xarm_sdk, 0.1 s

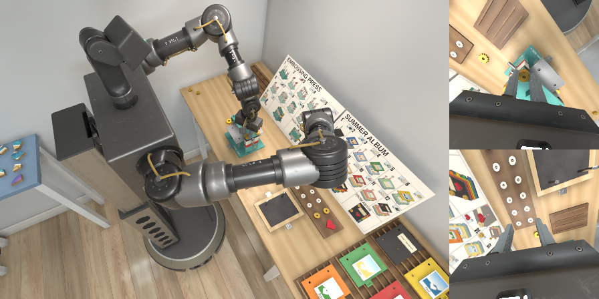R 571 -257 154, 0 0 -100, -99 12 0, 46. L 452 -17 155, 0 0 -100, -51 86 0, 22. Base. Camera 97 -557 1027, 22 50 -84, 89 -45 -4
right.set_servo_cartesian([570.6, -257.5, 154.2, 179.7, 0.1, -96.9])
right.set_gripper_position(353)
left.set_servo_cartesian([452.3, -17.1, 154.9, -179.9, -0.3, -149.7])
left.set_gripper_position(172)
base.move(0.0, 0.0, 0.0)

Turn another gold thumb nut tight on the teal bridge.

right.set_servo_cartesian([570.5, -257.1, 154.1, 179.7, 0.1, -96.9])
left.set_servo_cartesian([452.6, -17.3, 154.7, -179.9, -0.3, -178.7])
left.set_gripper_position(110)
base.move(0.2, 0.0, 0.0)
